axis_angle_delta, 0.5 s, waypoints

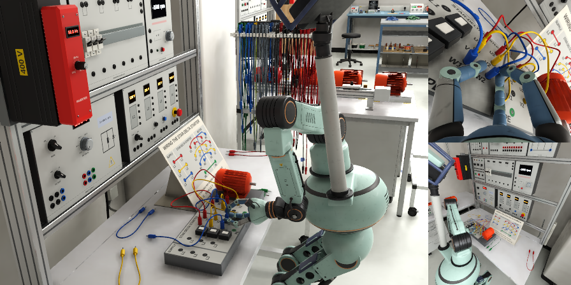R 258 286 74, 96 -2 -27, 4 -97 23, 18, tips 0 -34 146, 8 4 147, -7 5 147. Base. Camera -184 1589 881, 33 -87 -36, -94 -34 -3

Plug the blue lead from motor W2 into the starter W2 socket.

position: -1.6 0.0 2.0; gripper: 1.9; thumb: 0.0 0.0 -0.1; index: 0.0 0.0 0.0; middle: -0.1 0.1 0.0
base: -0.1 0.0 0.0
